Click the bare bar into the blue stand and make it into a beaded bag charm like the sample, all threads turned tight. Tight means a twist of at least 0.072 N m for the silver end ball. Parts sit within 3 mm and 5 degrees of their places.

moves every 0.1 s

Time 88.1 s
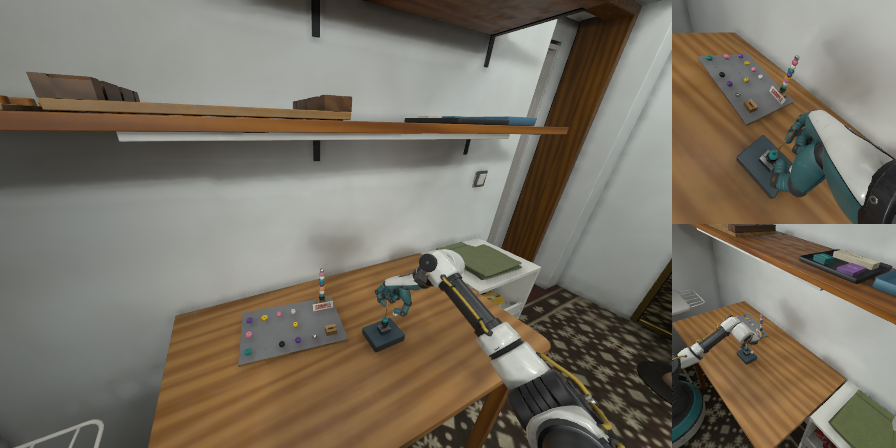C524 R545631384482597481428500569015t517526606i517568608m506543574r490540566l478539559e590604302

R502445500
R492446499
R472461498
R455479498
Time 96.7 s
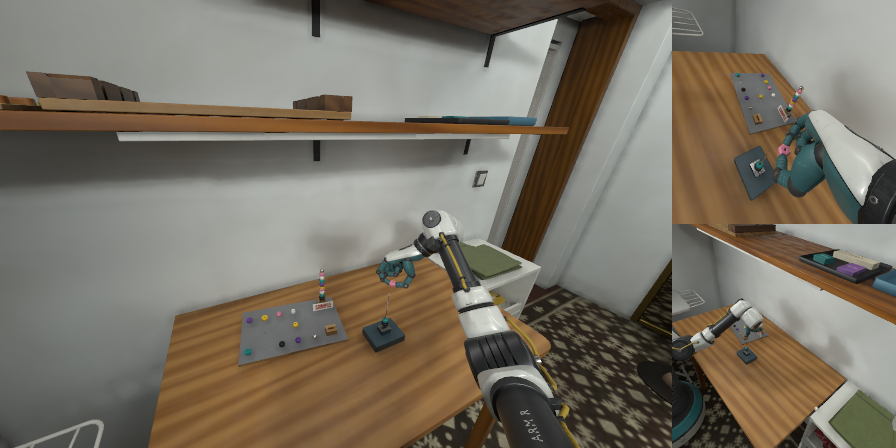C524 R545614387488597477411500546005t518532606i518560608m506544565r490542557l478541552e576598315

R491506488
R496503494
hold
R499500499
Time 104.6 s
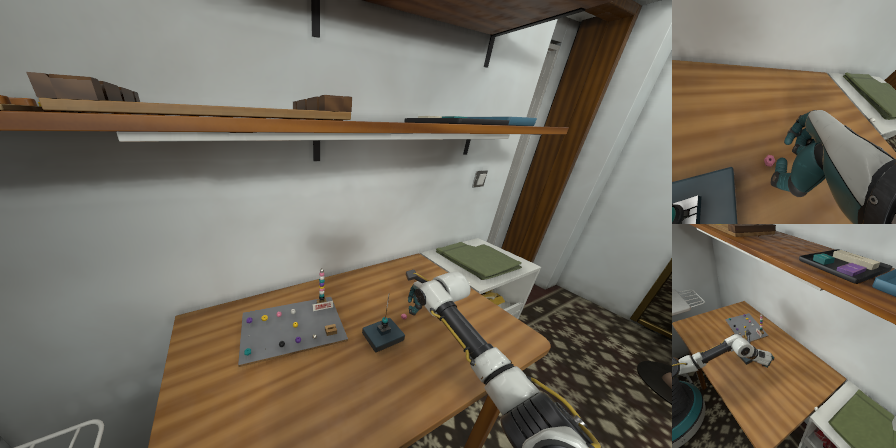C524 R569648406469595507523500597013t517527606i518566607m506543573r490540565l478539559e586613298

R508487500501509503500
hold
R500498499
hold
hold
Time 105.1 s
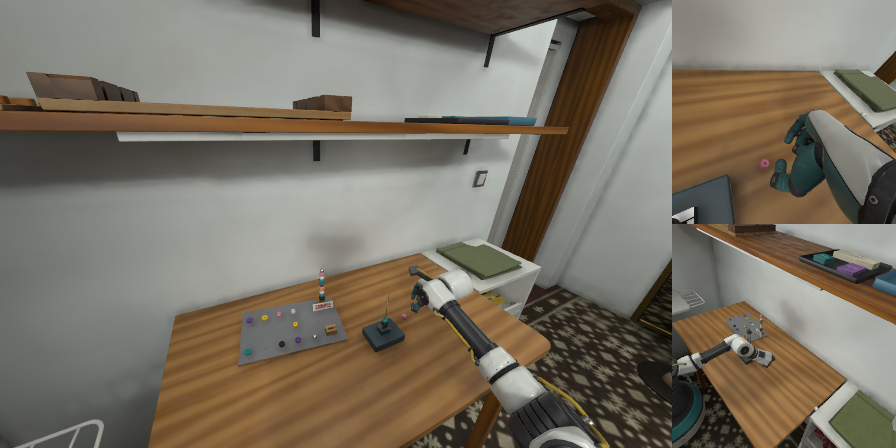C524 R570646406467594510528500596015t517526606i518567608m506543574r490540566l478539559e588612297

B500498500
B501493499
B503486498
B504478497
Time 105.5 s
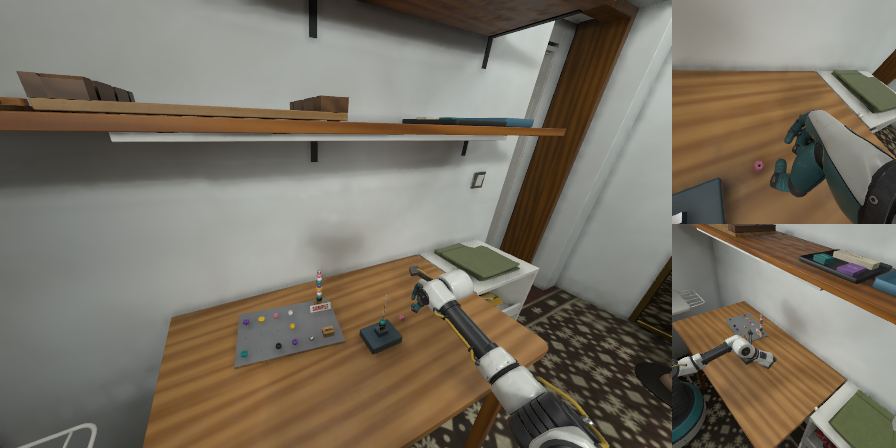C524 R571646407467594510528500596015t517526606i518567608m506543574r490540566l478539559e588612297

B505470497
B506463496
B507458495
B508454494
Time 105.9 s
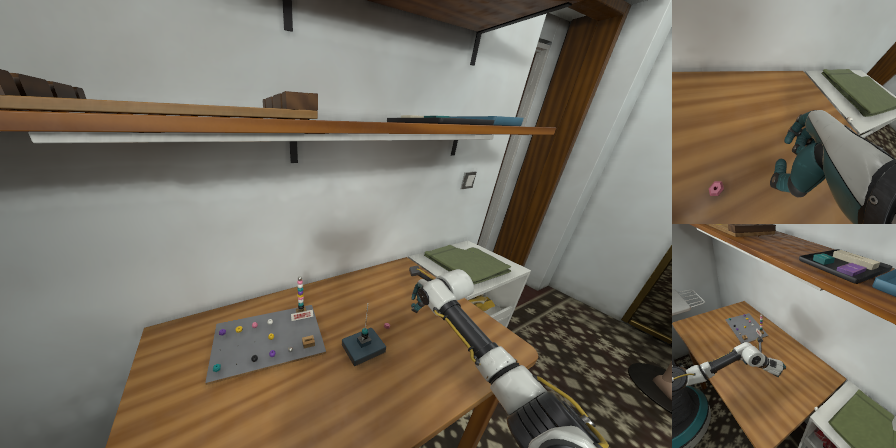C524 R570646406467594510528500596015t517526606i518567608m506543574r490540566l478539559e586612296

B508450494
B509447494
B509446494
B509445493
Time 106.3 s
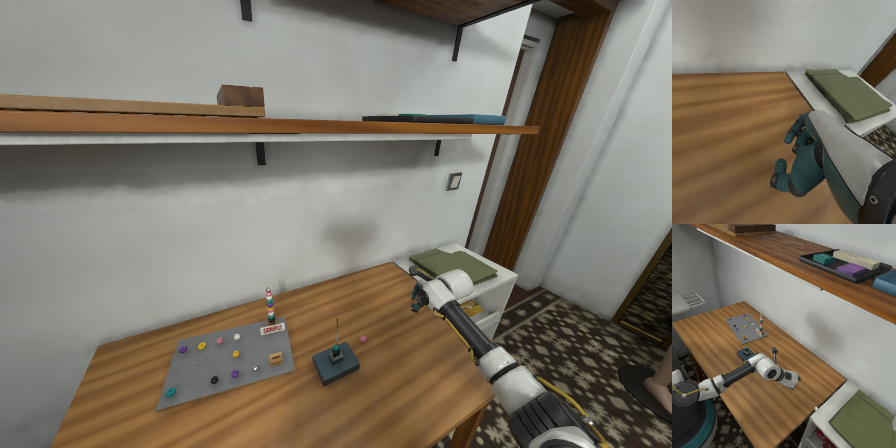C524 R570646406467594509528500596015t517526606i518567608m506543574r490540566l478539559e586612295

B509445493
B509448494
B508452494
B507456495
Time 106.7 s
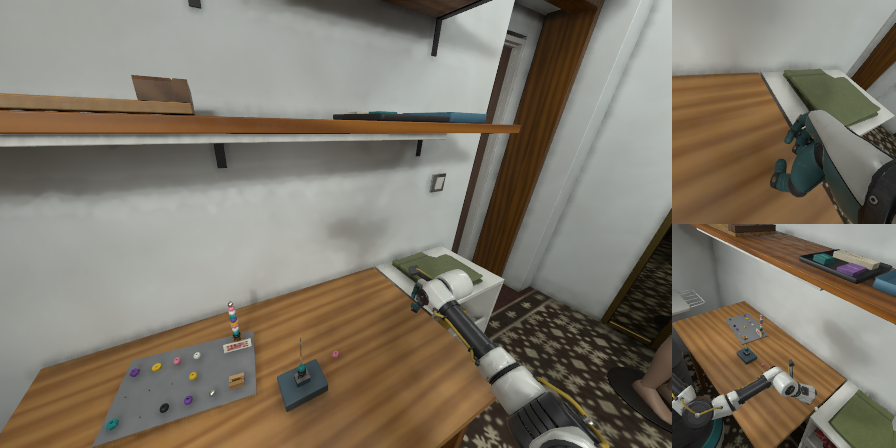C524 R569646406467594509528500596015t517526606i518567608m506543574r490540566l478539559e586612295

B506461495
B505467496
B505474497
B504481498
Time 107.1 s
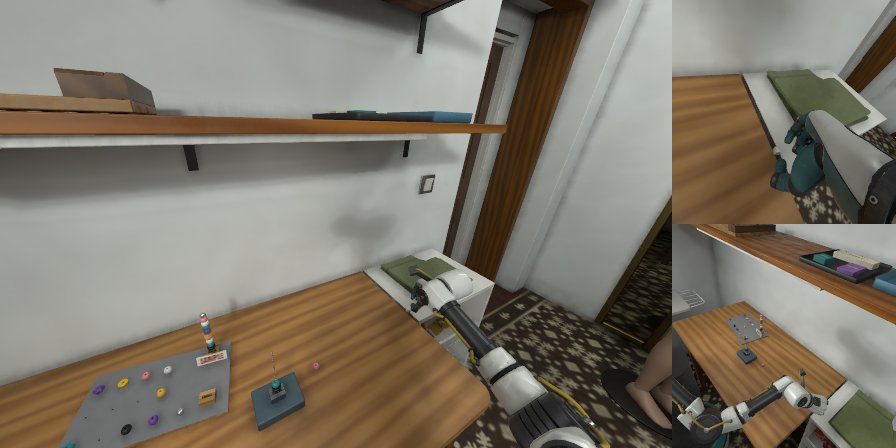C524 R569646406467594509528500596015t517526606i518567608m506543574r490540566l478539559e587612296

B502489498
hold
hold
hold
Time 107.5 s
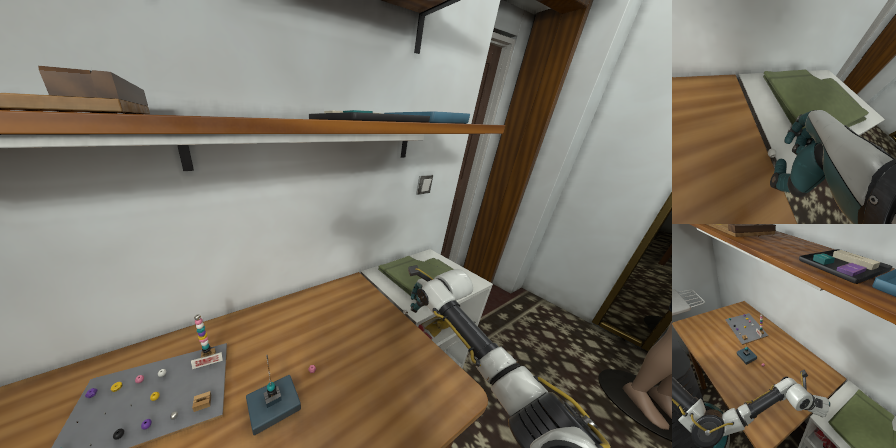C524 R570646406467594510528500596015t517526606i518567608m506543574r490540566l478539559e589612297

hold
hold
R500501499501507501500
R499502498501515501500
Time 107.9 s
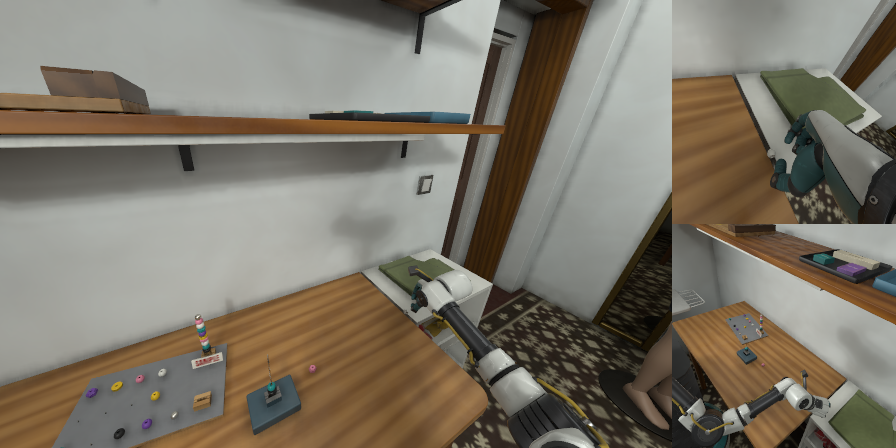C524 R570647406467594512534500594015t517526606i518567608m506543574r490540566l478539559e588612297

R497504498501519501500
R497503499501519501500
R498504499502518501500
R499505498502518501500
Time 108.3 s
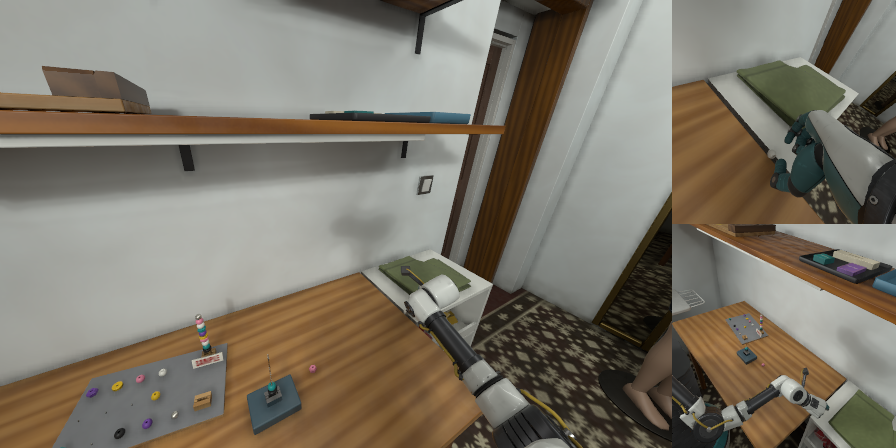C524 R570648406470593521555499583015t517526606i518567608m506543574r490540566l478539559e583618296

R499505498501518501500
R498504499501519501500
R498504499501519501500
R498504499501519501500
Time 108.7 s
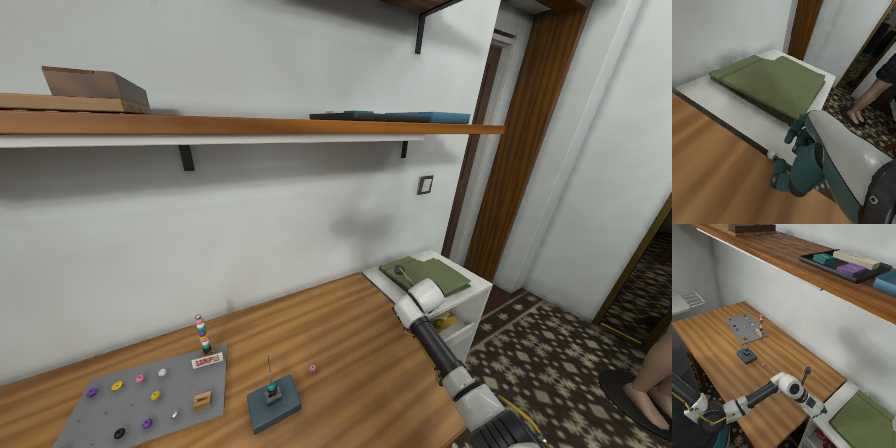C524 R569651407475592530575499566015t517526606i518568608m506543574r490540566l478539559e575623296

R498504499501518501500
R497504499502518501500
R498505498501518501500
R498504498501517501500
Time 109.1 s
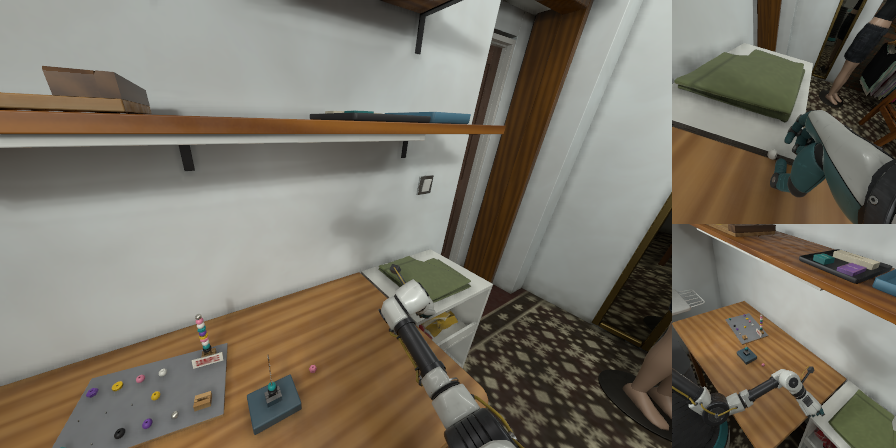C524 R569654407483591538591500541015t517526606i518568608m506543574r490540566l478539559e566626298

R499502499501511501500
R499501499
R500500499
hold
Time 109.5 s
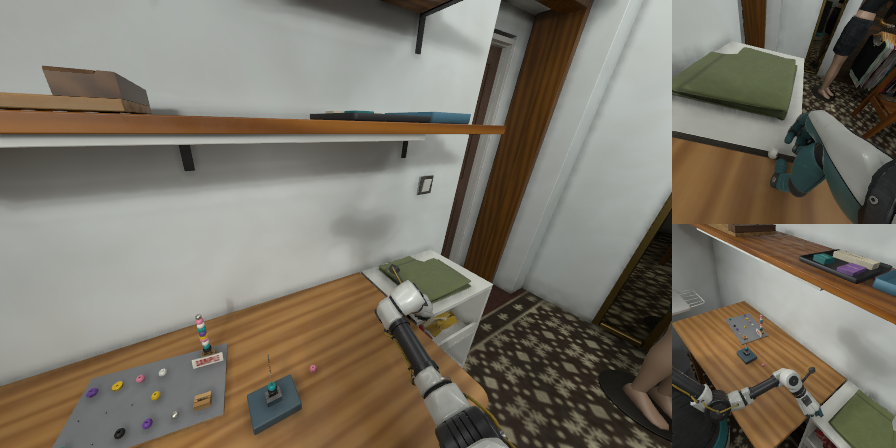C524 R569655407485590540594500535015t517526606i518568608m506543574r490540566l478539559e562627299

hold
hold
R497507506500501499500
R494515513
R494516511500501499500
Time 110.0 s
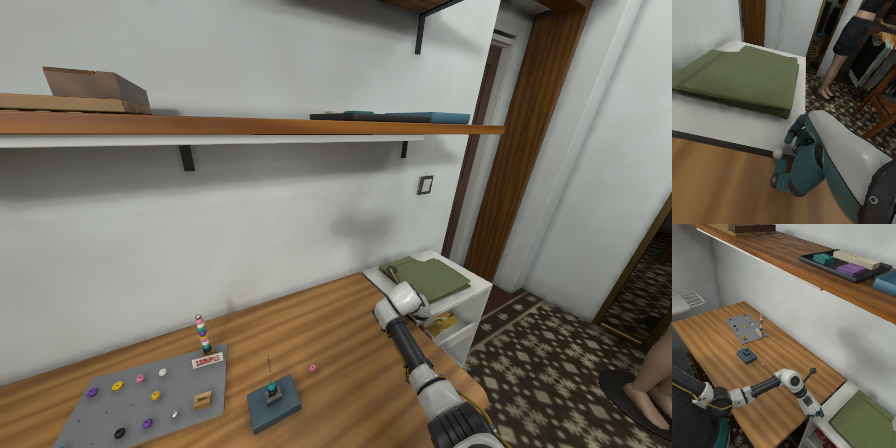C524 R568659410486591540594500534015t517526606i518568608m506543574r490540566l478539559e558626302

R498508503
R500502498500501500500
hold
hold
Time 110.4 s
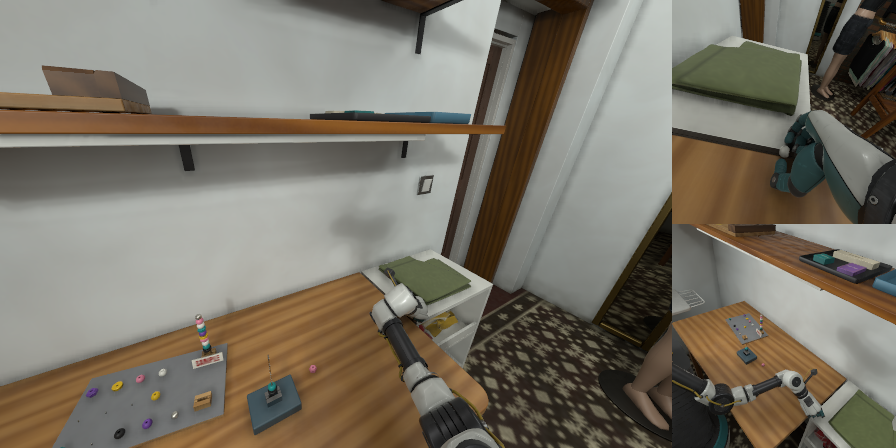C524 R568661411486591540594500533015t517526606i518568608m506543574r490540566l478539559e556626302

hold
hold
R500499499
R501500499
R501501499
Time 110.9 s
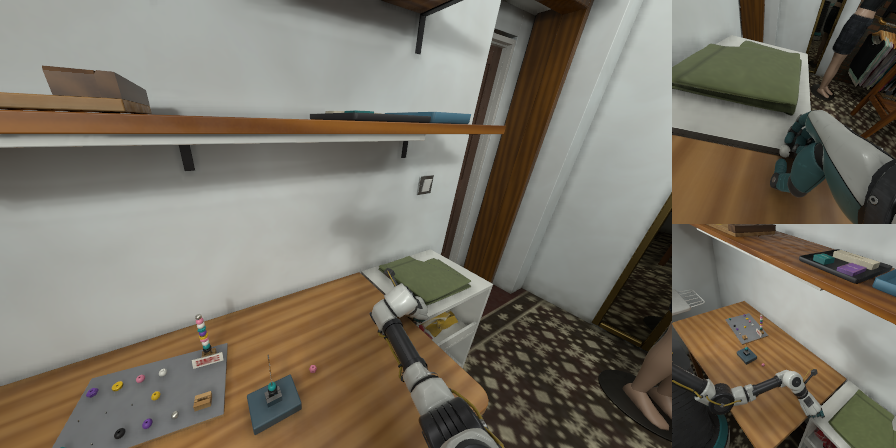C524 R568662411486591539594500533015t517526606i518568608m506543574r490540566l478539559e556626302

R500502499
hold
R500498499
Ri499501500
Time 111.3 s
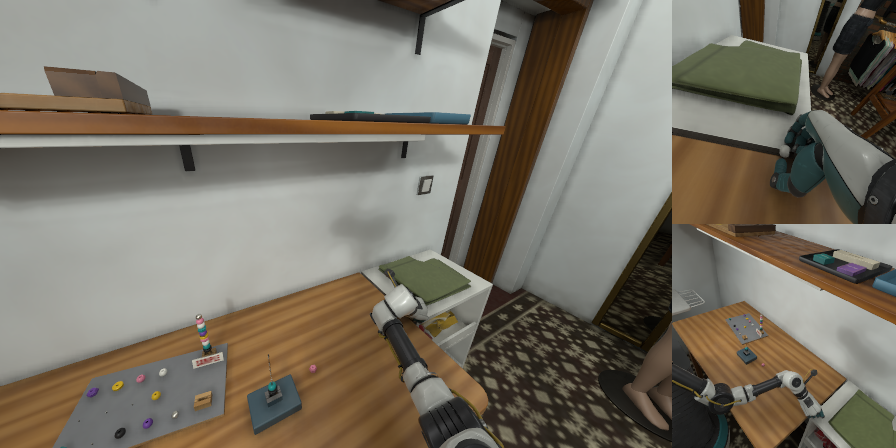C524 R568662411486591540594500533015t517526606i518568608m506543574r490540566l478539559e556626303

hold
hold
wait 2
Rt500505500i501495500
hold
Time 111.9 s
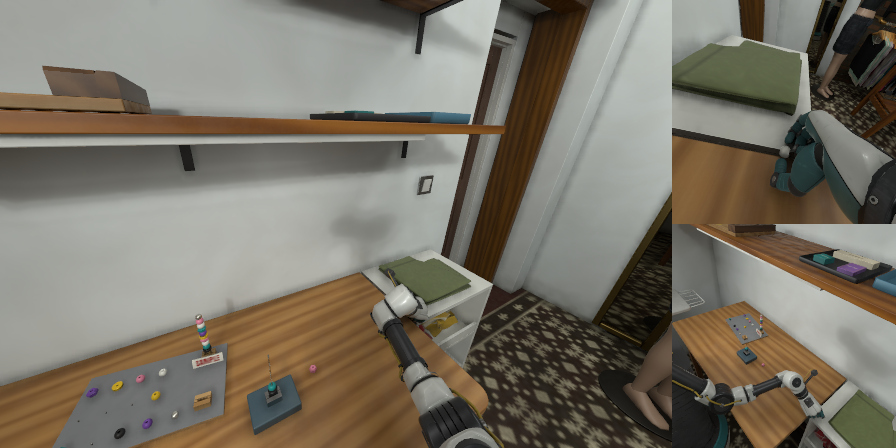C524 R568662411486591540594500533012t518527606i517566608m506543574r490540566l478539559e556625303

Ri501495500
Ri500495500
Ri500495500
Ri501495500
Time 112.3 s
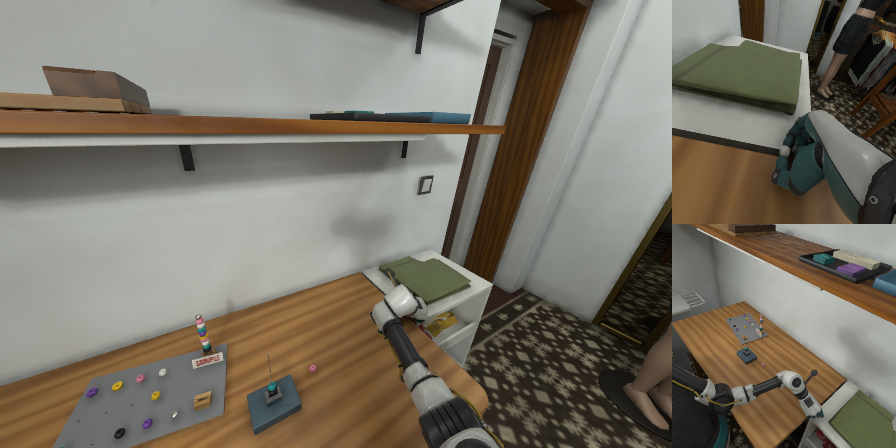C524 R568662411486591540594500533007t518530606i518561608m506543574r490540566l478539559e556625303

Rt500499500i500499500
Rt500502499i500498499m500500499r500500499l501500499
Rt500504498i500496497m500500497r500500497l501500497
Rt500505498
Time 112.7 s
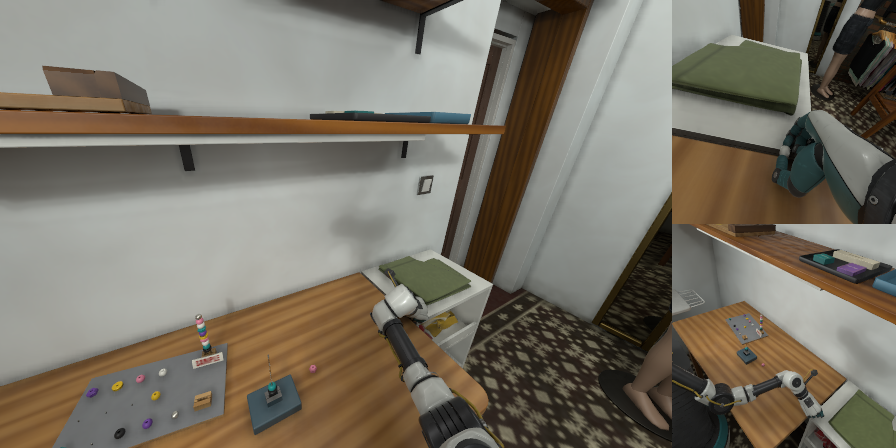C524 R568662411486591539594500533005t518531606i518560607m506544572r491540564l479539557e556625303

Ri501495498m500500497r500500497
Rt500502499i500497499m500500497r500500497l500500498
Rt500501500m500500497l500500498
Rm500500497r499501498l500501498
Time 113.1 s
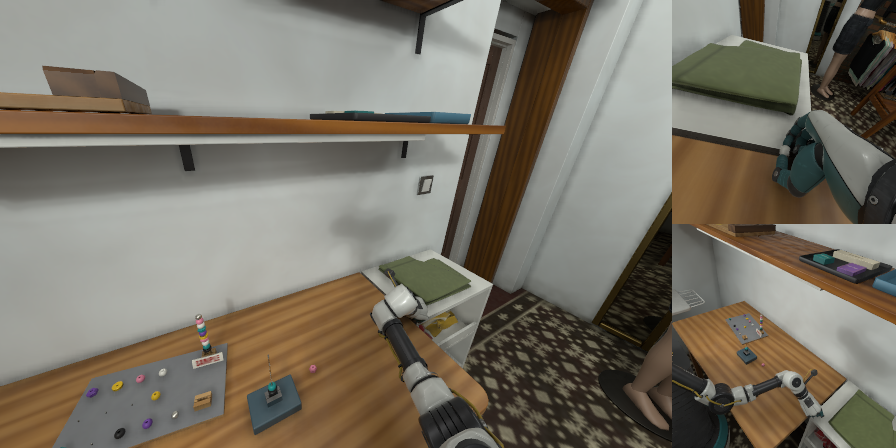C524 R568662411486591540594500533005t518532606i518560608m506544569r491540561l479539555e556625303

hold
hold
R500495498
R500492498
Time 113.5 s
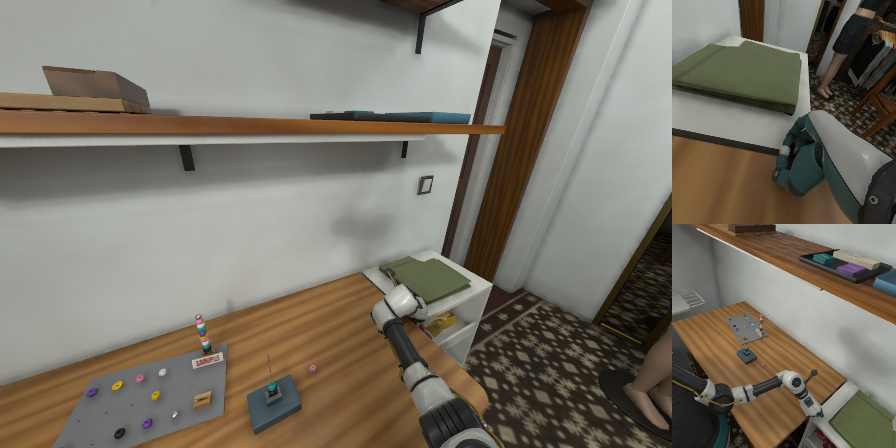C524 R568661411487591539594500533005t518532607i518560608m506544567r490541560l479540554e556625302

R500488499
R499485499
R494483495496496497500
R489484491491492492500
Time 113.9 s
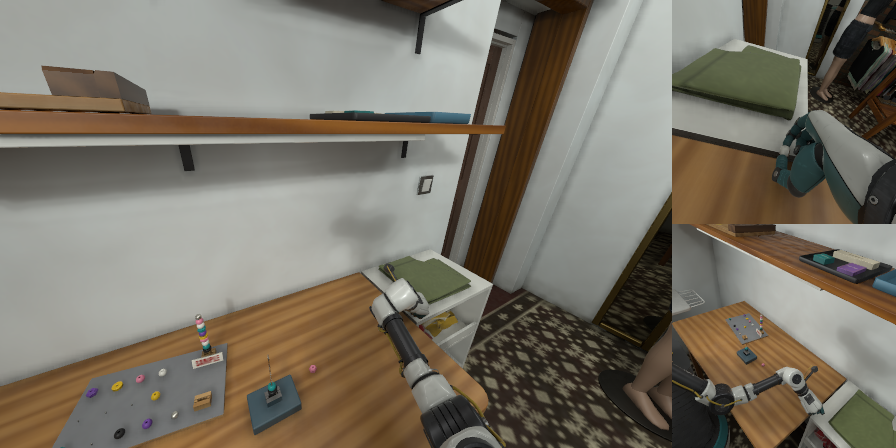C524 R567656410488593536593498536005t518532607i518560608m506544567r490541560l479540554e556625303

R485486489489491489500
R482489487488490489500
R481493486488490489500
R481496486488490489500
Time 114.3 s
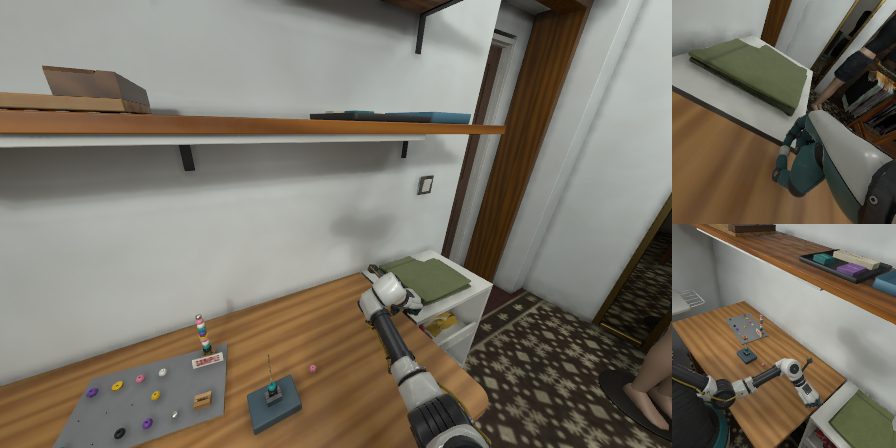C524 R560653404500598519586491550005t518532607i518560608m506544567r490541560l479540554e551625304

R482497486488490489500
R481498486487490489500
R481498486487490490500
R481499486488490489500
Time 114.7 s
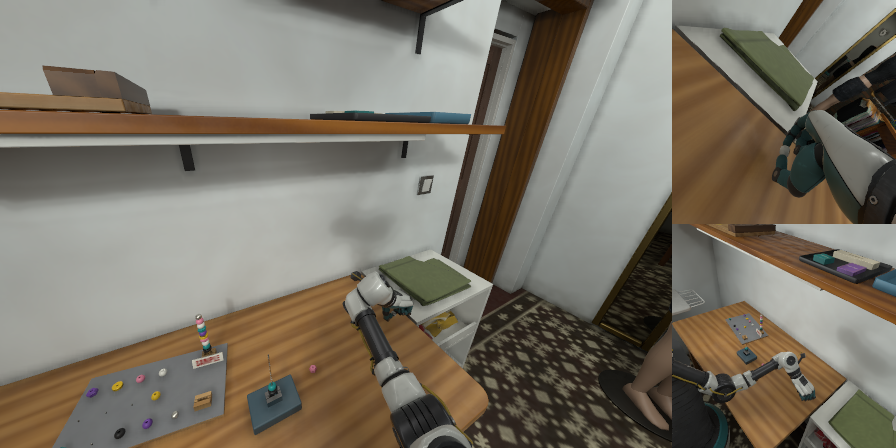C524 R553653398513599502576489564005t518532607i518560608m506544567r490541560l479540554e543626304

R481498486488490489500
R481498485488490489500
R481498486488490490500
R481499485488490489500
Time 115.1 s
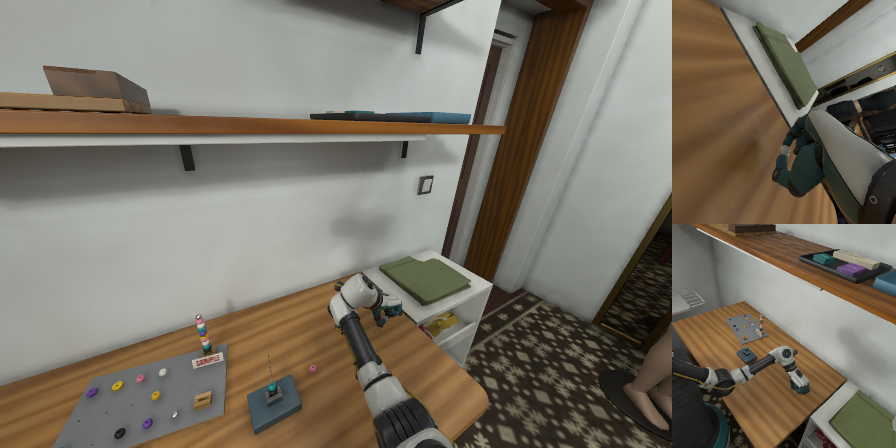C524 R546653392530595488564489576005t518532607i518560608m506544567r490541560l479540554e536627303

R481499486488490489500
R481499486488490489500
R482502487488490489500
R483505487488490490500
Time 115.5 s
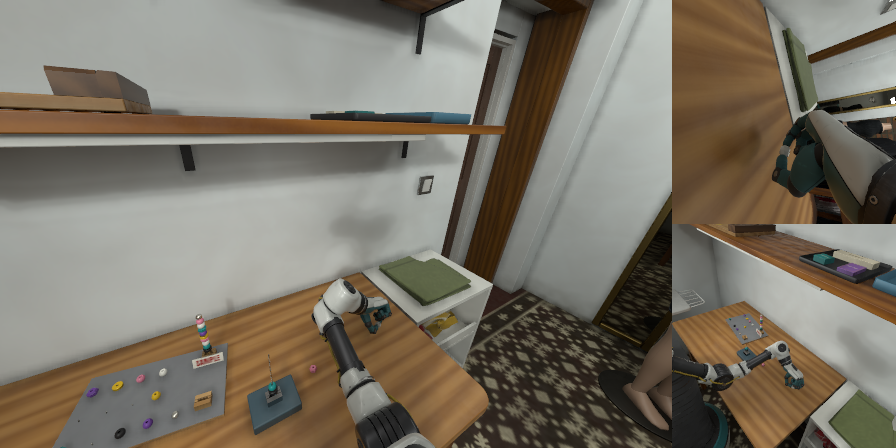C524 R540654386547586478551494586005t518532607i518560608m506544567r490541560l479540554e528627301

R485511488488491490500
R487514490489492491500
R491513493493494494500
R495509495
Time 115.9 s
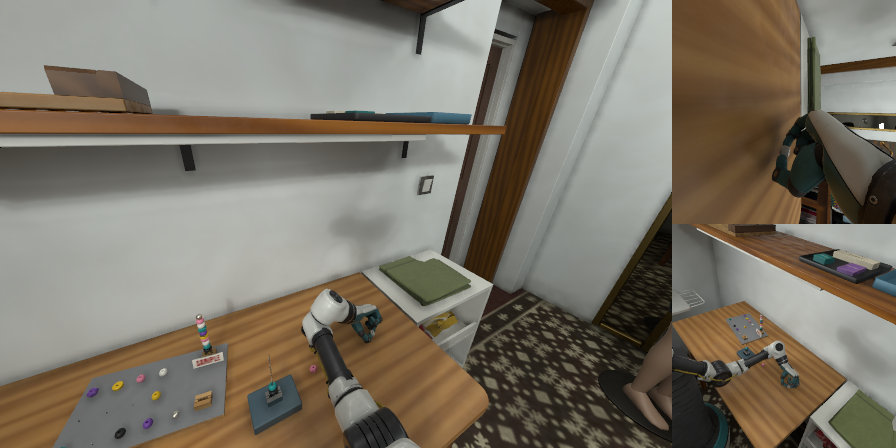C524 R536659383558577473542500591005t518532607i518560608m506544567r490541560l479540554e523628298

R498504496
hold
R499498499
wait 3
R500500499
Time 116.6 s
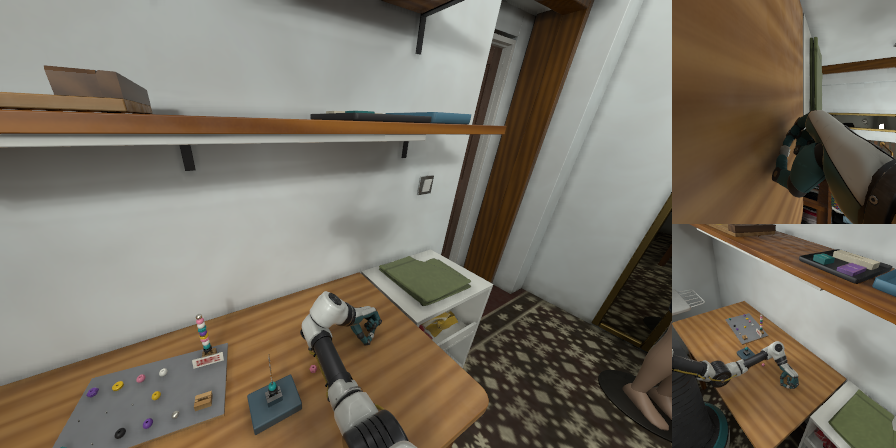C524 R535660383558577473542500591005t518532607i518560608m506544567r490541560l479540554e522628298

R500502499500500499500
R500502499
R500498499500500500500t500502498i501497499
Rr500501500
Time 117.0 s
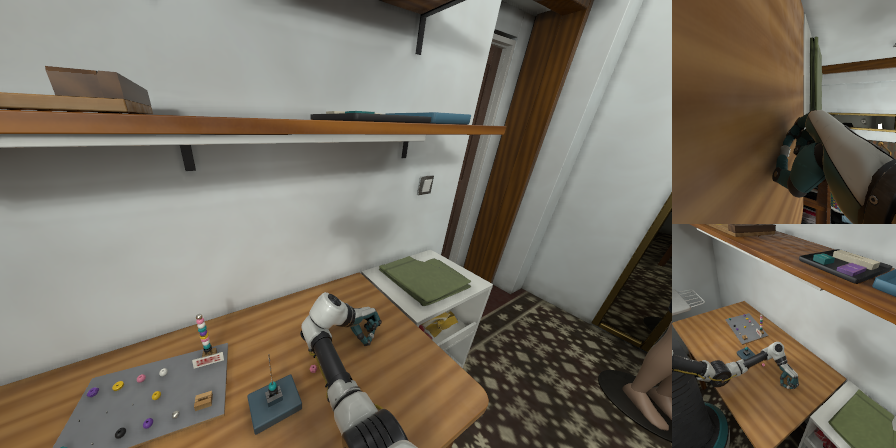C524 R536661383558577473542500591005t518532606i518560608m506544567r490541560l479540554e522628298

R500498499
Ri500496499r500501499
hold
hold
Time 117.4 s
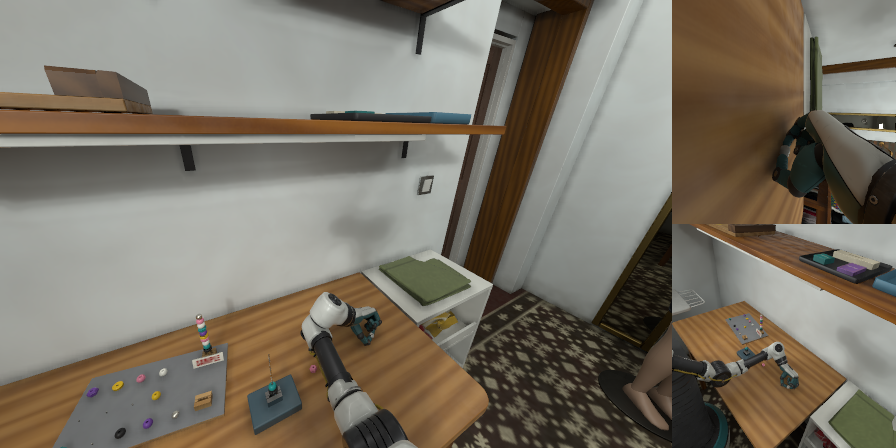C524 R536661383558577473542500591005t518532606i518561608m506544567r490542559l479540554e522628298

Rt500501499
Ri500498500
Rt500499500i500501500
Rt500497500i500503500
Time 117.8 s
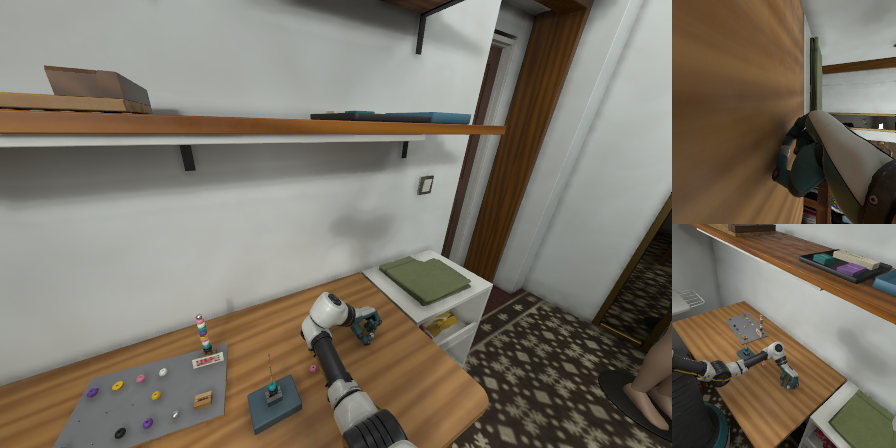C524 R536661383558577473542500591005t518532606i518561609m506544567r490542559l479540554e522628298

Rt500495500i500505499
Rt499493501i499508499m500500503r500500502l500500502
Rt499496500i499507499m500500505r500499504l500499504
Ri499504500m500500505r500499505
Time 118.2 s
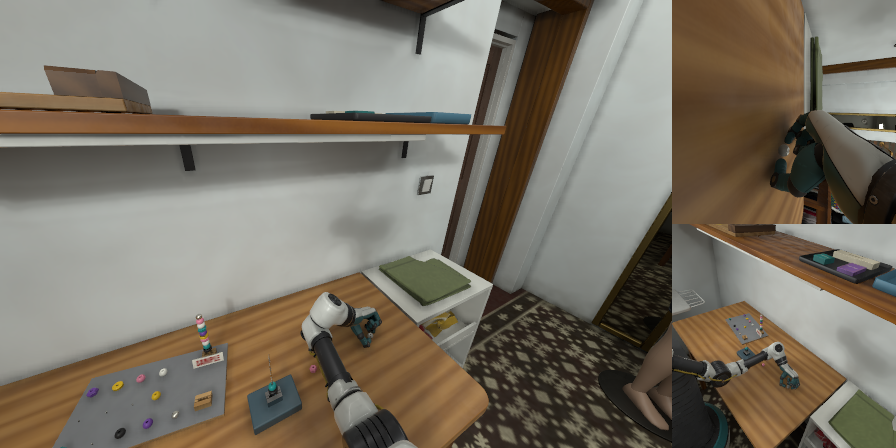C524 R536661383558577473542500591016t517525606i517569608m506543570r490541561l478540556e522628298

Ri500499500m500500504r500498503
R499495498r500500502l500500502
R499491498i500499500r500500502
R499487499l501500501
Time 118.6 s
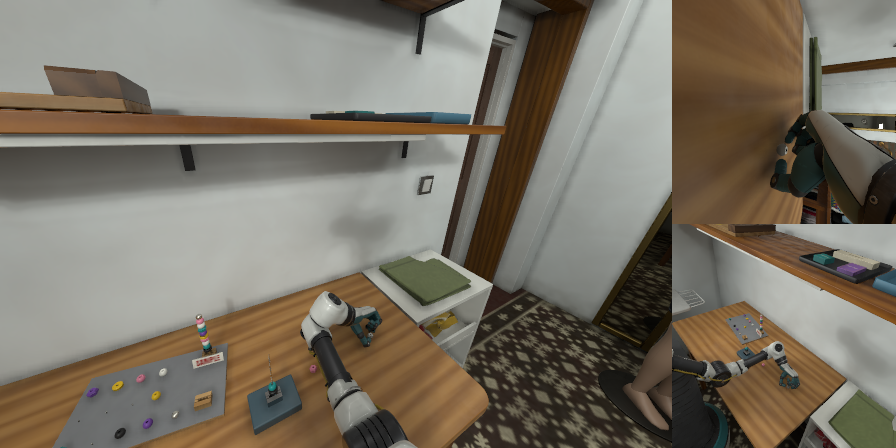C524 R535660383558577473542500591015t517525606i517568608m506543574r490540565l478539559e522628298

R500485499
R501487499501498505500
R502493498503495512500
R503496498504493516500
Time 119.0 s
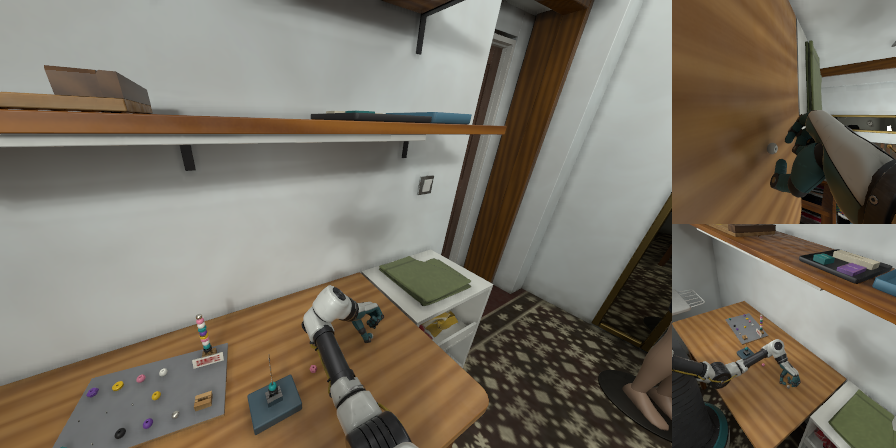C524 R536656383553581476539502592015t517525606i517568608m506543574r490540566l479539559e525630297

R504497498504493516500
R503497499504493516500
R502497499504493516500
R502497499504493517500
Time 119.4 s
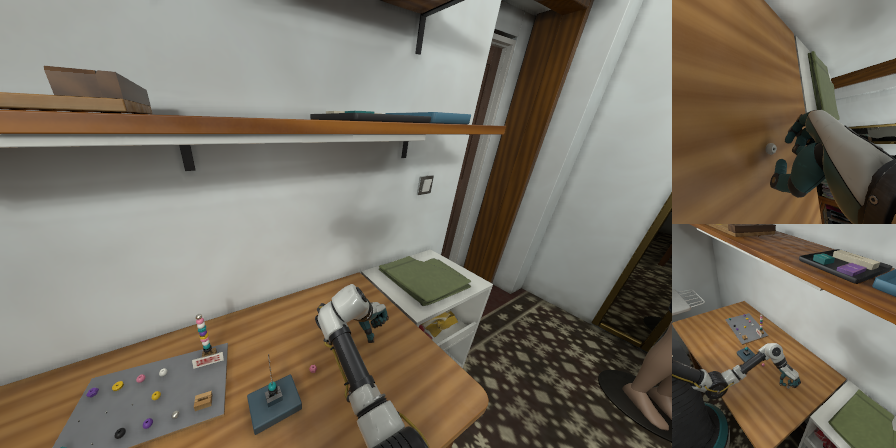C524 R536656383535593486528504596015t517525606i517568608m506543574r490540566l479539559e535634294

R502497499503493517500
R503497499503493517500
R503497499504493517500
R503497498504494517500
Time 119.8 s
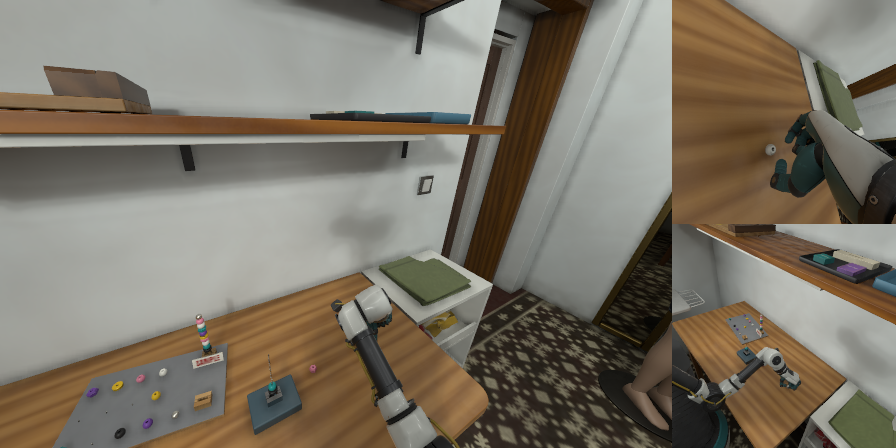C524 R536656383512599492517505598015t517525606i517568608m506543574r490540566l479539559e549635292

R502497498504493517500
R502497499504493516500
R503497499504493516500
R503497499504494517500
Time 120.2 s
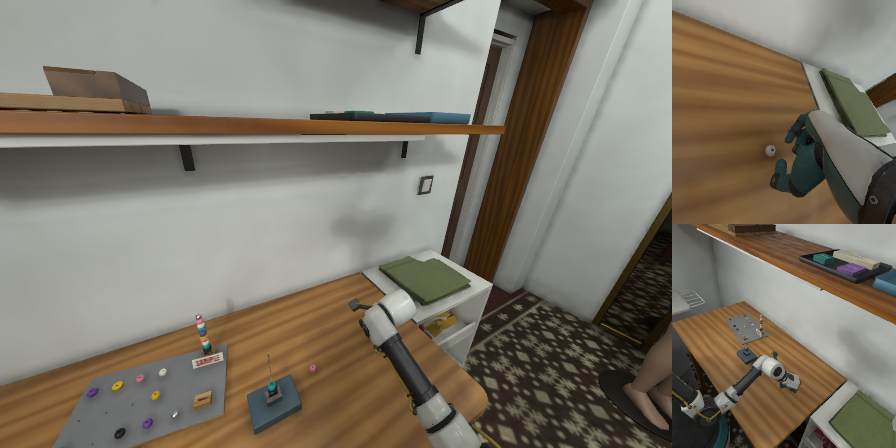C524 R536655384490599498506503600015t517525606i517568608m506543574r490540566l479539559e567633289

R502497499504494516500
R502497499502496511500
R501497499501498505500
hold
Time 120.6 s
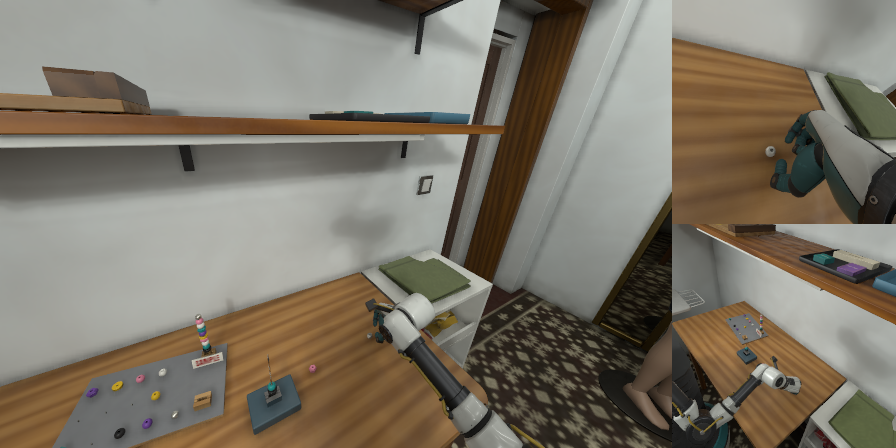C524 R536655384474597500499500600015t517525606i517568608m506543574r490540566l479539559e579628287

hold
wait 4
R500499499
hold
hold
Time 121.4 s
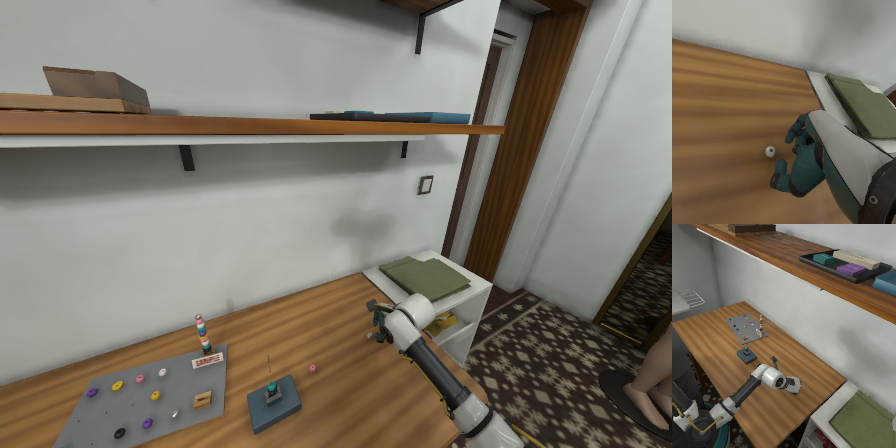C524 R536655384474597500499500600015t517525606i517568608m506543574r490540566l479539559e580628286

hold
R491508500
R484518501
R486518501
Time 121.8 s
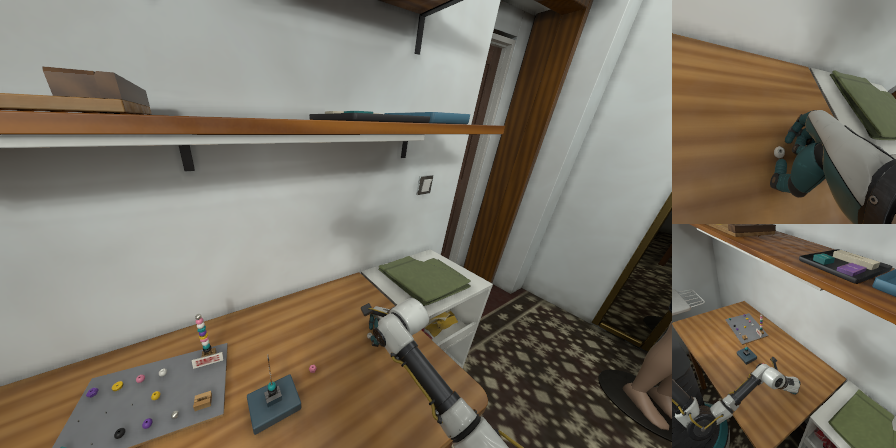C524 R533659384474597499499500600015t517525606i517568608m506543574r490540566l479539559e574631286

R495511500
R499505499
hold
hold
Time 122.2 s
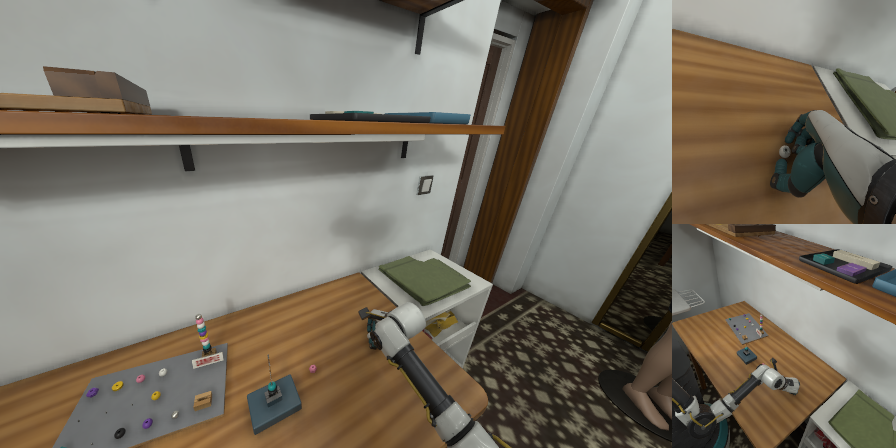C524 R532662384474597500499500600015t517525606i517568607m506543574r490540566l479539559e572633285

Rt501504500i501495500
hold
hold
Rt500503500i500495500
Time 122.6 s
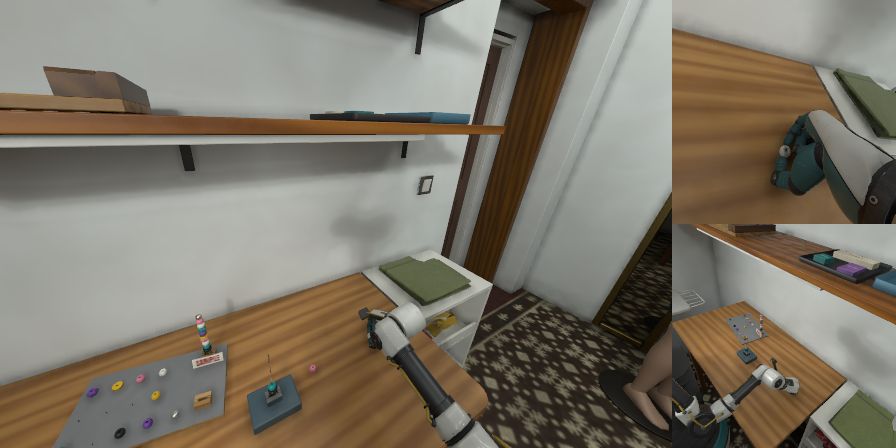C524 R532662384474597500499500600009t518529606i518564607m506543574r490540566l479539559e572633285

Rt500502501
Ri500495501
Rt500498500i500499500
R500499499t500501499i501498499m500500499r500500499
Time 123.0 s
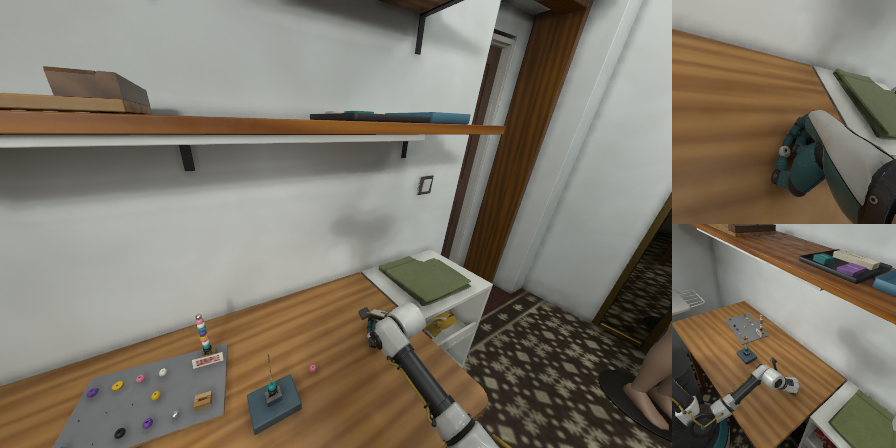C524 R532662384474597500499500600008t518529606i518560608m506543574r490540566l479539559e572633285

Rt500504498i501496497m500500497r500500497l500500497
Rt500505498
Rt500505498i500495498m500500497r500500497l501500497
R499494499m500500497r500500497l501501498
